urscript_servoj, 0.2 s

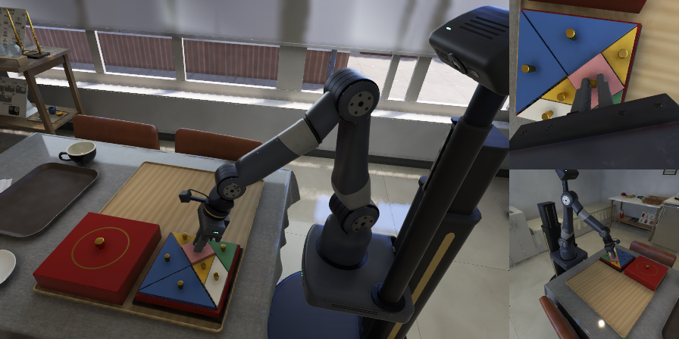R joints -22 19 104 2 33 -4, 473 173 822, 36 17 -92, 41 -91 0, 13. Torso joints 327. Base. Camera 246 721 1496, 12 -80 -58, -98 -18 4
servoj([-0.3867, 0.3383, 1.8086, 0.0340, 0.5846, -0.0650])
rq_move(225)
set_torso([0.327])
set_base([0.000, 0.000, 0.0000])

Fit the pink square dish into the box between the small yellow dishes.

servoj([-0.3852, 0.3511, 1.8165, 0.0366, 0.5634, -0.0690])
rq_move(255)
set_base([0.000, 0.000, 0.0004])
